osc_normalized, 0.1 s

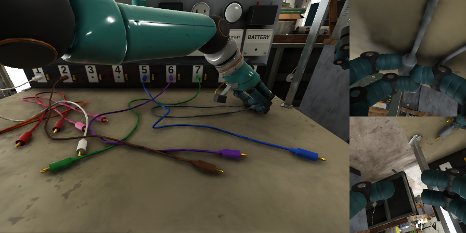R 504 -344 131, 67 0 -74, 28 93 25, 26, tips 0 -22 130, 12 21 131, -12 21 131. L 587 -230 8, 11 -66 -74, 93 34 -17, 0, tips 0 11 129, 12 -13 130, -12 5 128. Base. Head 0 29. Camera 191 0 194, 88 0 -48, 0 -100 0

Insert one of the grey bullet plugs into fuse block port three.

[0.000, 0.000, 0.000, 0.000, 0.000, 0.000, 0.59, 0.000, 0.000, 0.000, 0.000, 0.000, 0.000, 0.000, 0.000, 0.000, -0.002, 0.001, 0.007, 0.000, 0.000, 0.000, 1.00, 0.000, 0.000, 0.000, 0.000, 0.000, 0.000, 0.000, 0.000, 0.000, 0.000, 0.000, 0.000, 0.000, 0.000]
